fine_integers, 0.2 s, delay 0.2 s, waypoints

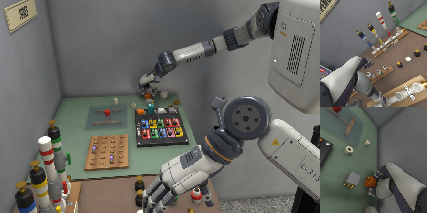R 462 -606 21, -11 -24 -97, 91 -40 -1, 12, tips 15 29 125, 15 69 125, 6 43 72, -10 40 64, -22 39 58. L 471 298 203, 0 1 -100, -100 0 0, 96, tips 15 12 123, 21 -106 124, 4 -106 125, -13 -107 122, -28 -104 102. Base. Camera 557 707 629, -10 -88 -46, -99 11 0
46190,-60629,2062,25001,16295,-3378,1203,1472,2891,12452,1502,6858,12517,629,4330,7187,-955,4034,6380,-2155,3943,5793,47129,29777,20346,-22178,22173,85,9600,1504,1198,12309,2111,-10566,12424,402,-10619,12530,-1255,-10691,12154,-2814,-10436,10223,0,0,0

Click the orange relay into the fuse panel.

46258,-60134,4016,25001,16292,-3376,0,1478,3368,12378,1522,6407,12450,626,4328,6978,-958,4037,6175,-2045,3941,5631,47126,29727,20332,-22225,22209,-2,9600,1502,1197,12309,2111,-10565,12424,402,-10618,12530,-1256,-10692,12154,-2815,-10436,10223,6,15,0
